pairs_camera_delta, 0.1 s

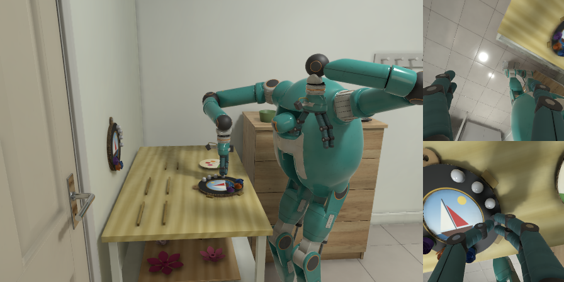R 54 144 1556, -1 96 28, 15 -28 95, 0, tips 0 -7 144, 12 9 147, -12 8 147. L 332 -11 1115, 1 96 29, -46 -25 85, 126, tips 0 75 145, 12 -74 147, -12 -74 147. Base. Camera 619, 0 -96 -28

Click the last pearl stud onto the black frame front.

R: position x=+0 y=+13 z=+5 rotation rx=+0.1 ry=+0.1 rz=-0.1 thumb thumb_x=+0 thumb_y=+7 thumb_z=-3 index index_x=+0 index_y=-9 index_z=-4 middle middle_x=+0 middle_y=-8 middle_z=-3 | L: position x=+0 y=+0 z=+0 | base forward=+0 left=+0 turn_left=+0.0
